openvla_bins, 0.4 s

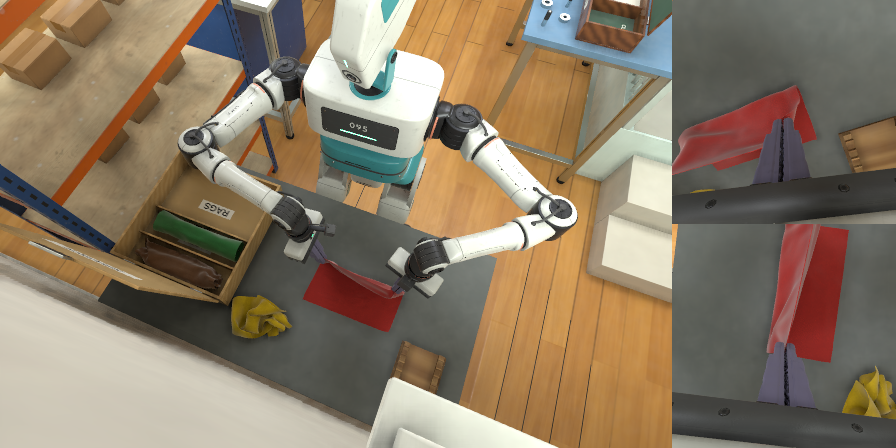R -43 95 1115, 25 46 85, -39 85 -35, 2. L 169 173 1077, -13 40 91, 78 60 -16, 2. Base. Camera 1983, -2 -41 -91

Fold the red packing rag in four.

120 150 129 138 133 122 0 120 150 129 136 127 123 1 128 128 128
